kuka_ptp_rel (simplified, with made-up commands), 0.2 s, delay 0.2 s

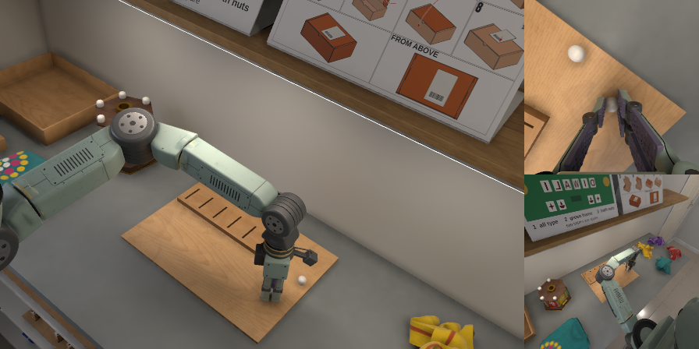R joints 3 104 98 85 76 83 -30, 633 -409 28, 0 0 -100, -83 -55 0, 18. Torso joints 610. Base. Camera -28 -775 1025, 63 41 -66, 61 -79 9

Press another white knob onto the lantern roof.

PTP_REL {A1 -1.85, A2 1.86, A3 -1.75, A4 0.62, A5 -1.62, A6 1.69, A7 0.95}
GRIP(7.6)
